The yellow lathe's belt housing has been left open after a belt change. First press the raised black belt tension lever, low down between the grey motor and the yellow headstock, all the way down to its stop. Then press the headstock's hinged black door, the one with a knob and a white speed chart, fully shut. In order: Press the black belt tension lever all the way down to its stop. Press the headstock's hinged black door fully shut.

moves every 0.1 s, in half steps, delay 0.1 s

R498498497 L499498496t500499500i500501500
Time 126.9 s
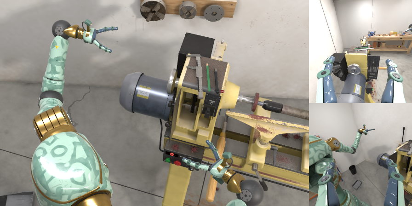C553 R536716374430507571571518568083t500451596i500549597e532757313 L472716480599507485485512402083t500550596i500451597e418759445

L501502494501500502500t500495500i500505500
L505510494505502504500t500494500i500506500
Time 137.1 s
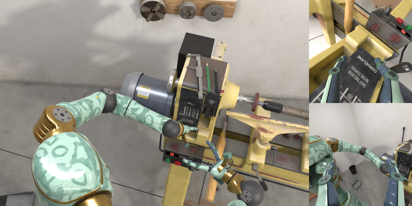C553 R536716373430507571571518568083t500451596i500549597e532757313 L544802445547577544416554496065t500539600i500463602e465754444

L454462444481502512500
L458464449483502511500
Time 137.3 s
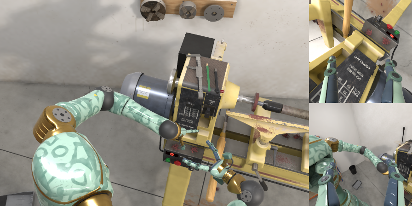C553 R536716373430507571571518568083t500451596i500549597e532757313 L538797437543582537413549493083t500551596i500450598e462752446

L464468460487500510500
L475478471491500507500t500499500
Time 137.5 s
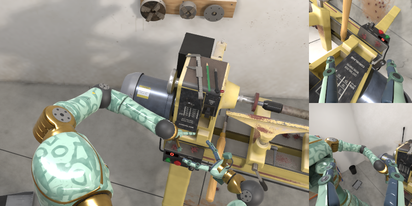C553 R536716374430507571571518568083t500451596i500549597e532757313 L534794433540585533411545491083t500551596i500450597e461751447

L484486482494500505500i500501500
L491492492
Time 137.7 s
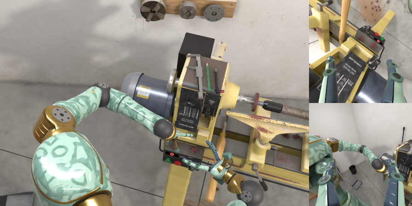C553 R536716374430507571571518568083t500451596i500549597e532757313 L533793430539587531410543490083t500550596i500450597e461750448

hold
Li500500499
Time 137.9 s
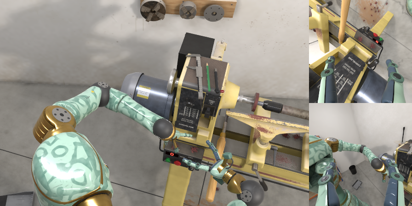C553 R536716374430507571571518568083t500451596i500549597e532757313 L532792430538587530410543490083t500550596i500451598e461750448

hold
hold
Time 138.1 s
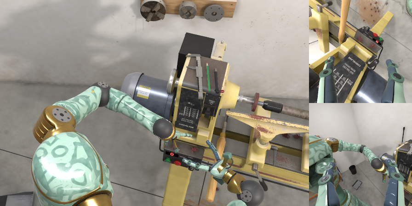C553 R536716374430507571571518568083t500450596i500549597e532757313 L532792430538587530410543490083t500550596i500451597e461750448

hold
hold
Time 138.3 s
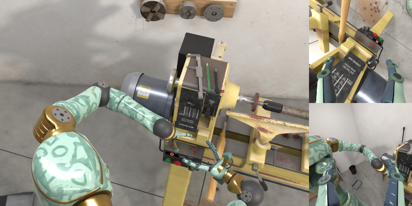C553 R536716374430507571571518568083t500450596i500549597e532757313 L532792430539587531410543490083t500550596i500451597e461750448

hold
hold
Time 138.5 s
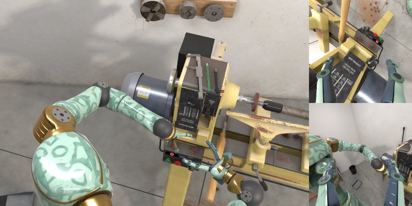C553 R536716374430507571571518568083t500451596i500549597e532757313 L532792430539587531410543490083t500550596i500451597e461750448

hold
hold
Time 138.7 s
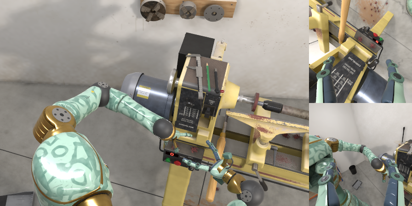C553 R536716374430507571571518568083t500451596i500549597e532757313 L532792430539587531410543490083t500550596i500451597e461750448

done
